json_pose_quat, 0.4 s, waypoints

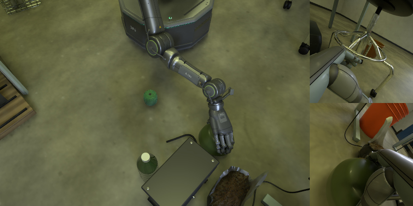R 764 -469 104, 1 -19 -98, 93 -36 8, 114, tips 19 -23 141, 26 137 141, 5 138 141, -15 132 140, -33 129 118. L 489 522 346, 65 -59 -48, -70 -71 -8, 114, tips 18 13 147, 25 -124 148, 5 -124 149, -15 -125 145, -33 -123 122. Camera 890 -942 1132, -39 34 -86, 71 70 -5
{"right": {"position": [0.764, -0.469, 0.104], "rotation": [0.079, 0.825, 0.558, -0.049], "gripper": 0.114, "thumb": [0.019, -0.023, 0.141], "index": [0.026, 0.137, 0.141], "middle": [0.005, 0.138, 0.141], "ring": [-0.015, 0.132, 0.140], "little": [-0.033, 0.129, 0.118]}, "left": {"position": [0.489, 0.522, 0.346], "rotation": [0.163, 0.787, -0.348, 0.482], "gripper": 0.114, "thumb": [0.018, 0.013, 0.147], "index": [0.025, -0.124, 0.148], "middle": [0.005, -0.124, 0.149], "ring": [-0.015, -0.125, 0.145], "little": [-0.033, -0.123, 0.122]}}

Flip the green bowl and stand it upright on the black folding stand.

{"right": {"position": [0.767, -0.485, 0.218], "rotation": [0.197, 0.773, 0.585, -0.143], "thumb": [0.019, 0.016, 0.148], "index": [0.025, 0.117, 0.147], "middle": [0.005, 0.126, 0.144], "ring": [-0.015, 0.128, 0.142], "little": [-0.034, 0.129, 0.118]}, "left": {"position": [0.489, 0.522, 0.345], "rotation": [0.162, 0.787, -0.348, 0.483]}}
